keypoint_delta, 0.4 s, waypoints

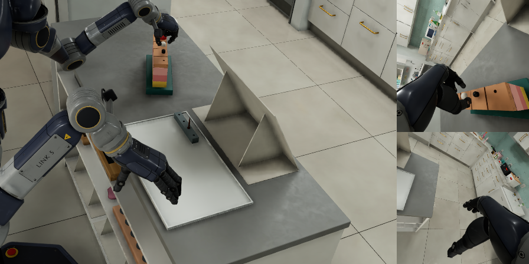R -35 789 779, 0 100 0, 100 0 0, 96, tips 15 -12 123, 21 106 124, 4 106 125, -13 107 122, -28 104 102. L -33 976 1729, -11 94 33, -89 6 -45, 13, tips 15 -27 124, 16 -66 126, 6 -43 71, -10 -41 62, -22 -40 56. Base. Camera 1151, 6 63 78, 100 -9 0

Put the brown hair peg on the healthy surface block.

R500500500500500500500500500 L500492500504500501496500497t500500500i500500500m500500503r500500503l501500503 B500500500
